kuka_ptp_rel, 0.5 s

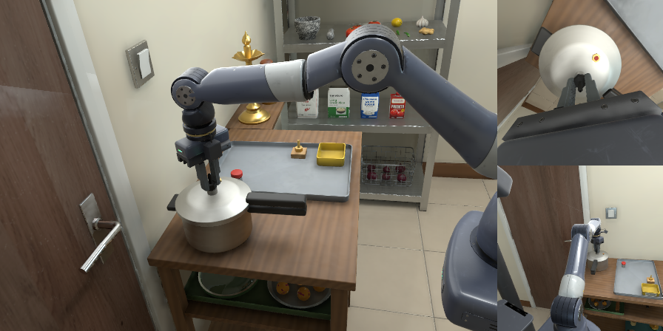R joints -15 59 35 0 86 -146, 668 167 997, 0 -1 -100, -31 -95 0, 21. Torso joints 505. Base. Camera 167 746 1486, 48 -71 -52, -86 -51 -10

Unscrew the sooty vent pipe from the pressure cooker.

PTP_REL {A1 0.09, A2 -0.14, A3 0.18, A4 0.23, A5 -0.03, A6 -20.87}
GRIP(33.5)
